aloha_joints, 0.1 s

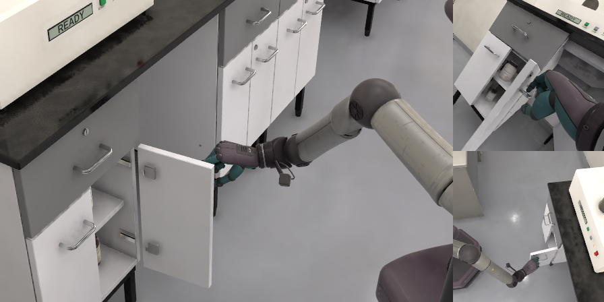R joints -14 81 -2 58 -74 -65 40, 657 352 504, 16 65 -74, 18 72 67, 19, tips 12 24 124, 16 71 125, 6 44 67, -10 41 58, -21 39 53. Torso joints 380. Camera -692 723 1650, 76 -24 -60, -28 -96 3
[-0.249, 1.417, -0.032, 1.020, -1.298, -1.138, 0.703, 0.19, 0.012, 0.024, 0.124, 0.016, 0.071, 0.125, 0.006, 0.044, 0.067, -0.010, 0.041, 0.058, -0.021, 0.039, 0.053, 0.380]

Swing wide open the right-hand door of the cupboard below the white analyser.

[-0.232, 1.351, -0.029, 1.117, -1.269, -1.129, 0.666, 0.69, 0.015, -0.009, 0.124, 0.015, 0.105, 0.123, 0.006, 0.043, 0.072, -0.010, 0.041, 0.062, -0.021, 0.039, 0.056, 0.380]
